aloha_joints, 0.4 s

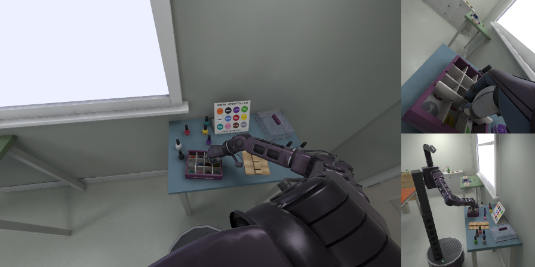R joints 4 55 -32 95 85 -40 -54, 385 -237 55, 3 7 -100, 56 83 7, 0, tips 12 32 105, 19 43 106, 4 44 105, -9 35 47, -18 35 42. Torso joints 805. Base. Camera 116 -37 718, 54 -27 -80, -46 -89 0
[0.069, 0.967, -0.566, 1.652, 1.490, -0.694, -0.937, 0.00, 0.012, 0.032, 0.105, 0.019, 0.043, 0.106, 0.004, 0.044, 0.105, -0.009, 0.035, 0.047, -0.018, 0.035, 0.042, 0.805, 0.000, 0.000, 0.000]

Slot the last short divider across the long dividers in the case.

[0.073, 0.923, -0.575, 1.579, 1.508, -0.686, -1.010, 0.00, 0.015, 0.052, 0.097, 0.018, 0.036, 0.102, 0.004, 0.036, 0.102, -0.009, 0.035, 0.047, -0.018, 0.035, 0.042, 0.805, 0.000, 0.000, 0.000]
